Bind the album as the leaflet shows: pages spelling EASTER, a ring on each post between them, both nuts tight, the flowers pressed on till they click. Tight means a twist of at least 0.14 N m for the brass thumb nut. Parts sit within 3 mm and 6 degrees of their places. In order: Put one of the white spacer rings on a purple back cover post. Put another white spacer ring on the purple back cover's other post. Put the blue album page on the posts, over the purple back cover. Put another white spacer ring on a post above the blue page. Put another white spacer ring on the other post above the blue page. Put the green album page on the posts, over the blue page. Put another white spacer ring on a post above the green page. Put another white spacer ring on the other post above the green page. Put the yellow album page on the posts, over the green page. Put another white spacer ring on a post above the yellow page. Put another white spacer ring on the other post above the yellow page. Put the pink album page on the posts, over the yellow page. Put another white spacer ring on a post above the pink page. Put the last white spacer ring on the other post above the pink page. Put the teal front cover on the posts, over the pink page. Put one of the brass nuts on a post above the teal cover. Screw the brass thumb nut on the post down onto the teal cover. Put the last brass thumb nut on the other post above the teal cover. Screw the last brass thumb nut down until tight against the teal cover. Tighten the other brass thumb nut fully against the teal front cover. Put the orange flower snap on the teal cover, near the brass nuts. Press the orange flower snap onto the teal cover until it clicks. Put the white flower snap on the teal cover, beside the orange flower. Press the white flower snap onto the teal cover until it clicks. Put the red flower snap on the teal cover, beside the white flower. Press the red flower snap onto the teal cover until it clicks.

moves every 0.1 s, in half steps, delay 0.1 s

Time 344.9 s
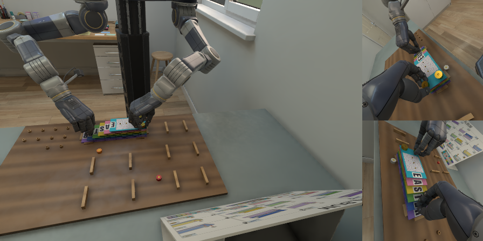C538 R429620375501600500589499455000t514540624i523548624m506549625r490541560l479540555e349561438 L478611380500600500599500516010t519466624i525439625m505444624r490457556l478458551e538572448

Rt501503499
hold
Lt493475489i497518493m501506497
hold
hold
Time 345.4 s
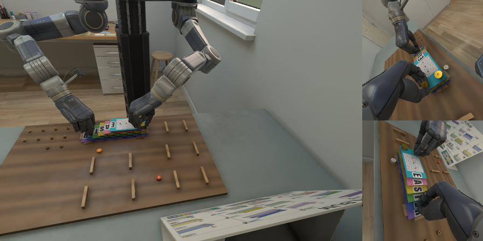C538 R429620375501600500589499455000t514540624i523548624m506549625r490541560l479540555e349561438 L478611380500600500599500516010t519466624i524438625m505444624r490457556l478458551e538572448

L500500502500526500500
L500500502500546500500t492475489
L499500504500534500500
Ri501501501
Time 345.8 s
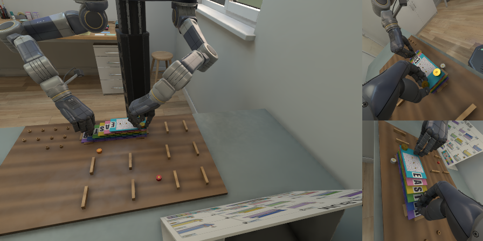C538 R429620375501600500589499455000t514540624i523548624m506549625r490541560l479540555e349561438 L478611379500600500600500496010t518466624i524438625m506443624r490457556l478458551e534569445

Rt500503499 L501500504
hold
Ri500501500
L498500502500502498500t492475489m500506497
Lt496482493i497514495m500504498
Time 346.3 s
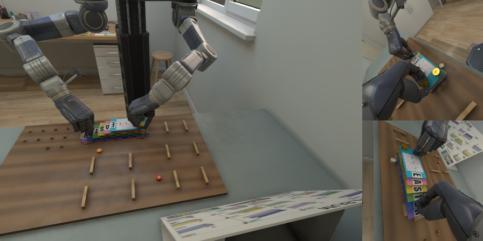C538 R429620375501600500589499454000t514540624i523548625m506549625r490541560l479540555e349561438 L478611379499600500600501494011t517466624i524438625m506443624r490457556l478458551e533568445

L498500502500502500500t497493498i499505499m500501500
Lt500501500i500499500m500499500
Lt500502500i500498500m500498500
Lt499503500i500496500m500496500
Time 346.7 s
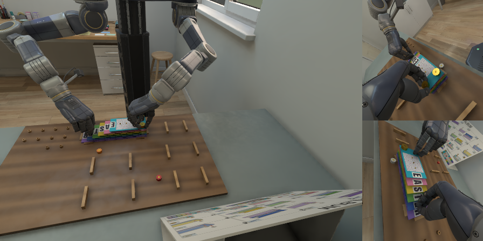C538 R429620375501600500589499454000t514540624i523548624m506549625r490541560l479540555e349561438 L478611379500600500600500493013t517468624i524438626m505443624r490457556l478458551e532568444

Lt499503500i500495500m500495500
Lt498505500i500493500m501491501r500502504l500502504
Li500494500r500501504l500501503
Li500495500r500502507l501502506
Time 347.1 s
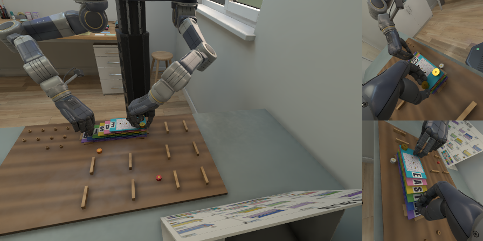C538 R429620375501600500589499454000t514540624i523548624m506549625r490541560l479540555e349561438 L478611380500600500600500492022t517472624i524433625m505436625r490458557l478459552e532568444

L500500502m500499500l501500503
L500500502500498500500r500500503l500500503
Rt501504499 L500498502500492500500i499499500r500500502l500500502
L500496502500482500500r500500502
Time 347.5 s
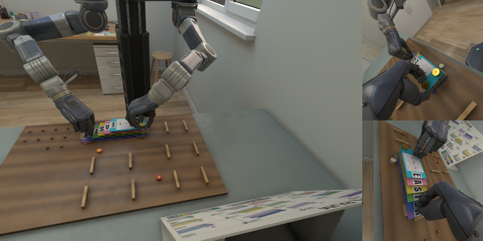C538 R429620375501600500589499454000t514540624i523548624m506549625r490541560l479540555e349561438 L478611380500600500600500493029t516474624i524429625m506432625r490459563l478460557e532568444

L500496502500464500500i500502500
L503498503500448500500i500503500r500500502l501500501
L503500503500430500500
L500498502500416500500i500502500l500501501e545526538
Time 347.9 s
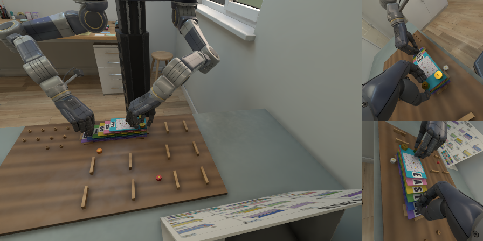C538 R429620375501600500589499454000t514540624i523548624m506549625r490541560l479540555e349561438 L478611380500600500598500519028t516475624i523430625m506432625r490459565l478460559e538573449

L498498502498422500500l500501501
L498498502498440500500
L498502502500464502500
L500502502500484500500
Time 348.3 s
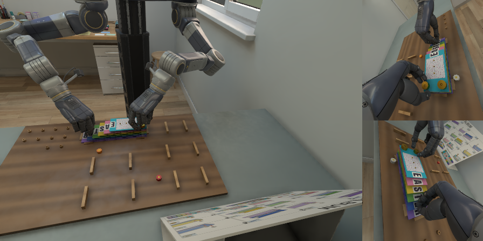C538 R429620375501600500589499454000t514540624i523548624m506549625r490541560l479540555e349561438 L478611380500600499574500567027t516475624i523432625m506432625r490459566l479461560e545577455

L500502502
hold
hold
Lt499496500i500503500m500504500
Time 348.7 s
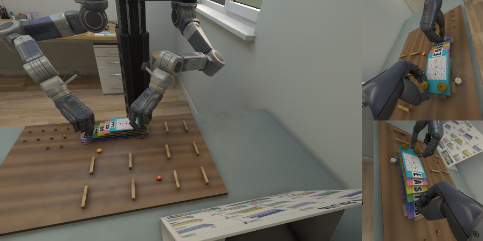C538 R429620375501600500589499454000t514540624i523548624m506549625r490541560l479540555e349561438 L478611380500600499569500572027t516475624i523432625m506432625r490459566l479461560e546578455

Rt501503499 Lt499495500i500504500m500505500
Li500504500
L500500502t500496500i500504500m500505500
Lt500496500i500504500m500505500
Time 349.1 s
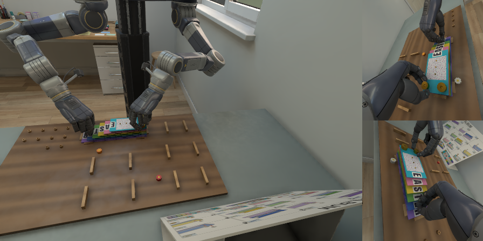C538 R429620375501600500589499454000t514540624i523548624m506549625r490541560l479540555e349561438 L478611380500600499569500572019t515471624i523436625m506436625r490459566l479461560e545578455

Rt500503499 Lt500501500i500504500m500505500
Lt500499500i500501500m501500500
Lt501488497i499504499m500504498r500500498l500500499
Lt502477492i499509496m500509495r500500497l501500497
Lt503471488i498513495m499513493
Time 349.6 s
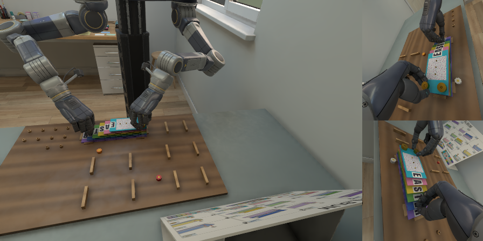C538 R429620375501600500589499454000t514540624i523548624m506549625r490541560l479540555e349561438 L478611380500600499569500572015t515469625i524438625m506440625r490459565l479461559e545578455

L500500502500504500500r500500497l501499497
L498500502500524500500t503473489i497513495m499513494r500500497l501500497
L498500500500546500500i497514495
L498500500500556500500t501474489m500512495r500500497l500500498
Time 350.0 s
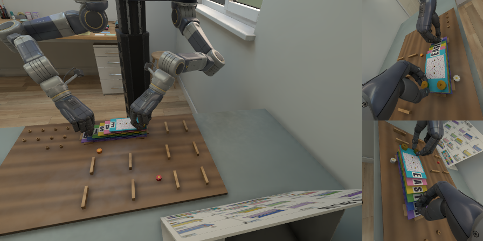C538 R429620375501600500589499454000t514540624i523548624m506549625r490541560l479540555e349561438 L478611380500600500577500563012t517467624i523439625m506442624r490460562l479461555e545578455

L498500502500554500500
Ri501502501 L498500502500536500500t497473489m500508496r500499497l500500498
L497500505
Li498516494m500506497r500499498l500499498
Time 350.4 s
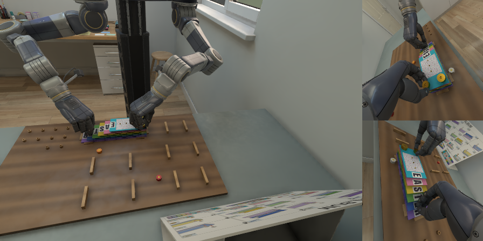C538 R429620375501600500589499454000t514539624i523547624m506549625r490541560l479540555e349561438 L478611379500600499593500536010t515466624i523438625m506445624r490459559l479461553e542575451

hold
Lr499499498
hold
Lr500499499l500499499
hold
L497500507502504500500
L497500507502524500500
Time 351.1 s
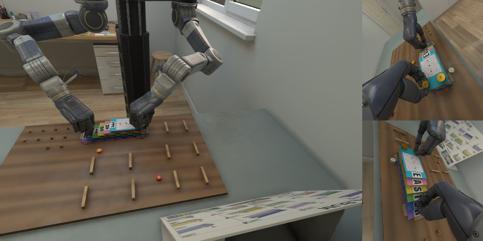C538 R429620375501600500589499454000t514539624i523547624m506549625r490541560l479540555e349561438 L478611379500600499593500536010t514466624i523438625m506445624r490458556l478459551e542575451

L497500507500542500500
L497500507500534500500
Li498518494m500504498r499499499l500499500
hold
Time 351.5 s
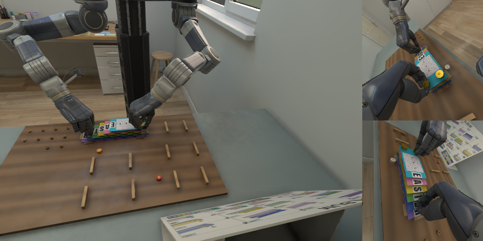C538 R429620375501600500589499454000t514539624i523547624m506549625r490541560l479540555e349561438 L478611379499600500599501516010t516466624i523437625m506446623r490458556l478459551e538572448

hold
hold
L498500509502526498500
L498500509502546498500e466464473
L498500509500534500500t498474489i499517494m500503498e475474479
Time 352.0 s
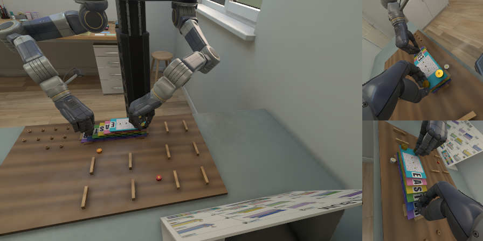C538 R429620375501600500589499454000t514539624i523547624m506549625r490541560l479540555e349561438 L478611379500600500600500509010t517466624i523437626m506446624r490457556l478458551e536571447

L500502510500514500500t504476490i498521492m500504499
hold
Lt510481492i498515495m499508496
hold
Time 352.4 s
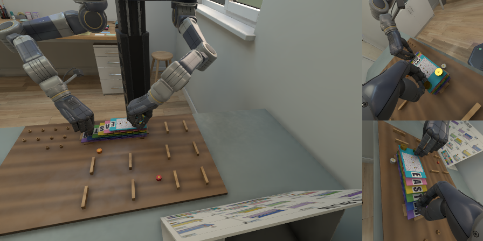C538 R429619375501600500589499454000t514539624i523547624m506549625r490541560l479540555e349561438 L476611379499600499600501493000t508457621i524441625m506446624r490457556l478458551e533567444

hold
L501498504500500500500t509481492i497515495m500509496
hold
Lt509480492m500510496
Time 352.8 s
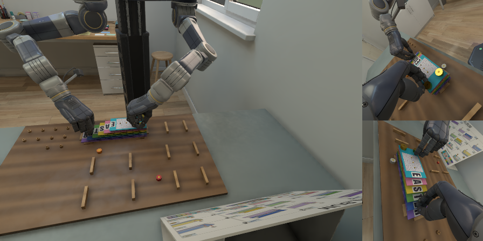C538 R429619375501600500589499454000t514540624i523547624m506549625r490541560l479540555e349561438 L476611378498600498600502493000t509457621i524442625m505447623r490457556l478458551e532567444

Rt501504499 Lt509480491i498514494m499511495
L501498504500500500500t509479491
Li498515494
Ri500501500
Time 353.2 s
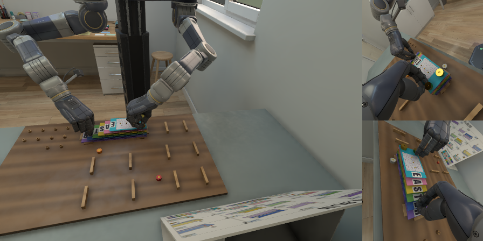C538 R429619375501600500589499454000t514540624i523548624m506549625r490541560l479540555e349561438 L476611378498600498600502493000t509455621i523444625m506447624r490457556l478458551e532567444

Lt507483491
hold
Lt506485491
Lt505488493i498509497m499510495r500500501
Lt504500498i499501499m500502498r500500503l500501501
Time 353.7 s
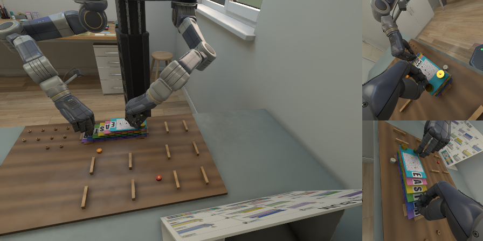C538 R429620375501600500589499454000t514540624i523548624m506549625r490541560l479540555e349561438 L475610378497600498600503493000t513451620i524448624m506446625r490457556l478458551e532567444

Lt502517503i501491501m500490501r500502507l501501504
Lt502525505i500487501m500484502r500502505l501503508
Lt502528506i500486501m500486502
Lt503529506i500492500m501493500r500500502
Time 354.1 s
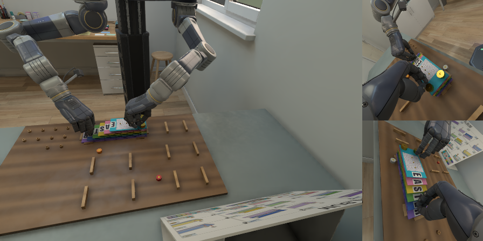C538 R429620375501600500589499454000t514540624i523548624m506549625r490541560l479540555e349561438 L475610378497600498600503493000t513454618i524440625m505438625r490459561l478460555e532567444

Lt505530506i500497500r500500502
Lt506530506
Rt501504499 Lt507531506m500501500r500500502
L515510503t508525504
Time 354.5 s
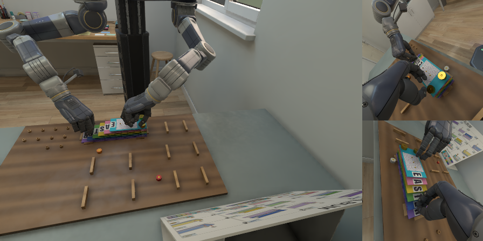C538 R429620375501600500589499454000t514540624i523548624m506549625r490541560l479540555e349561438 L475610378498600498600502493031t514477624i524432625m506431625r490459564l478461559e532567444

Lt500498500m500501500r500500502
Rt501504499 Lt497486499r500501501
Lt497486499r500501501
Lt498491499
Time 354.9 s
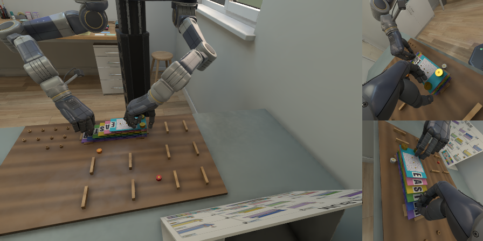C538 R429620375501600500589499455000t514540624i523547624m506549625r490541560l479540555e349561438 L476611378498600498600502493037t517484625i524432625m506432626r490459565l478461559e532567444

hold
hold
L508500509502492498500t500499500
L513500514503482495500
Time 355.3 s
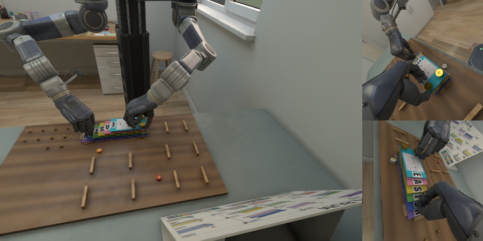C538 R429620375501600500589499454000t514540624i523548624m506549625r490541560l479540555e349561438 L476611378498600498600502493028t515475624i524432625m506432626r490460566l478461559e532567444

L510500510503466497500
Rt500503499 L503500505502450500500
L501500504500430500500
L501498504498416500500e547528539
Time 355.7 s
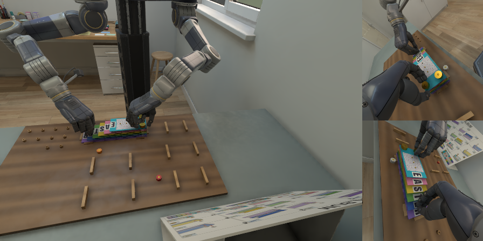C538 R429620375501600500589499454000t514540624i523548624m506549625r490541560l479540555e349561438 L478611380500600500598500518028t515475624i524432625m506432626r490460566l478461559e539572448

L499498504498422500500
L498498502500440502500
L498502500500464502500
L500504502500484500500
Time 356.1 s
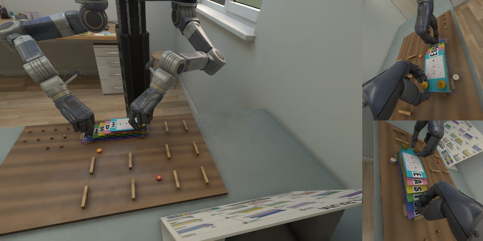C538 R429620375501600500589499454000t514540624i523548624m506549625r490541560l479540555e349561438 L478611380500600500574500567028t515475624i524432625m506432626r490460566l478461559e546577455

L500502502
hold
L500500502500500500500t500496500i500504500m500505500
Li500505500
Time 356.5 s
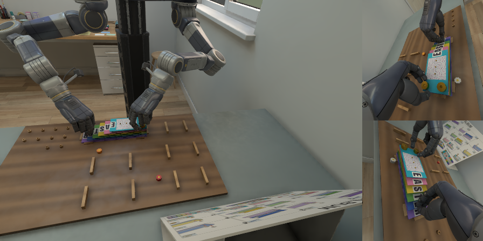C538 R429620375501600500589499454000t514540624i523548624m506549625r490541560l479540555e349561438 L478611380500600500569500572028t515475624i524432625m506432626r490460566l478461559e546577455

Lt500496500i500505500m500505500
Lt500496500i500505500m500506500
Lt500496500i500505500m500505500
Lt500496500i500506500m500503500
